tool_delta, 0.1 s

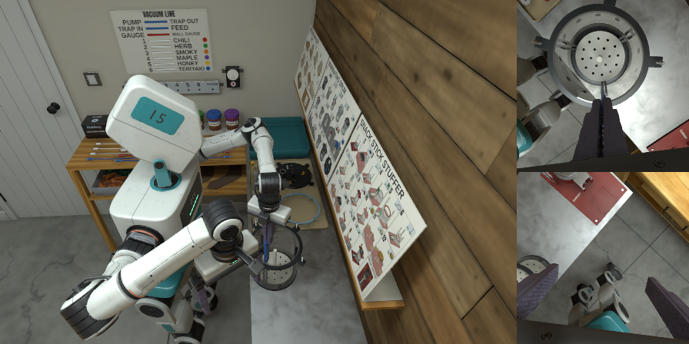R -67 702 378, 0 100 0, -81 0 -58, 128. L 27 872 656, 0 100 0, 89 0 -47, 3. Base. Camera 1997, 0 66 75, 100 1 0

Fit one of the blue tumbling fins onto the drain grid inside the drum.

R500500500 L499500502500500500497 B500500500
